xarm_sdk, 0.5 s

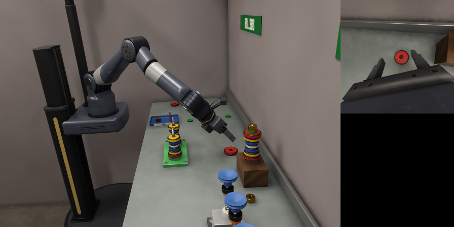R 653 -334 88, 58 27 -77, 42 -91 0, 75. Base. Camera 487 -1329 580, -5 93 -36, 100 2 -9
arm.set_servo_cartesian([653.0, -334.3, 88.4, 179.9, -39.9, 25.0])
arm.set_gripper_position(583)
base.move(0.0, 0.0, 0.0)

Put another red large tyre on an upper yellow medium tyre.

arm.set_servo_cartesian([672.2, -332.7, 72.5, 180.0, -40.3, 25.4])
